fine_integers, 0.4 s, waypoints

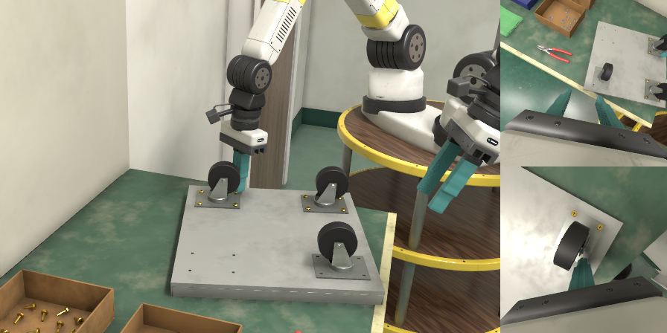R 608 -43 51, 5 1 -100, 19 -98 0, 0. L 517 435 228, 36 -20 -91, -48 -88 0, 56. Camera 1244 1062 655, -47 -79 -40, -87 49 6
60755,-4285,5087,-31200,-3030,-807,0,51713,43533,22825,28814,-7365,6172,5648

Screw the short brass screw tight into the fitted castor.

60999,-4672,5194,-28552,-12551,-793,0,51627,43537,22871,28831,-7386,6191,5648
